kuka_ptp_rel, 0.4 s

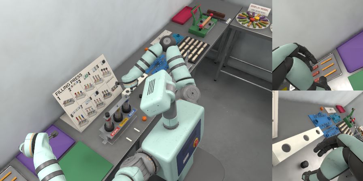R joints 127 63 -116 125 -130 112 -62, 450 -240 133, 1 -1 -100, 27 -96 2, 46, tips 13 10 105, 20 68 105, 5 69 106. L joints 52 122 -20 108 127 -83 61, 452 439 335, 0 0 -100, -97 -26 0, 21, tips 14 -16 90, 14 -62 92, 5 -37 63. Torso joints 180. Base. Camera -123 524 1181, 39 -54 -75, -81 -59 0

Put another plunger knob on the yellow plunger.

R: PTP_REL {A1 -5.30, A2 7.73, A3 -5.62, A4 4.16, A5 -7.85, A6 -6.04, A7 2.47}
R: GRIP(45.9)
L: PTP_REL {A1 -0.08, A2 -0.13, A3 0.07, A4 -0.11, A5 -0.05, A6 -0.07, A7 -0.02}
L: GRIP(20.6)
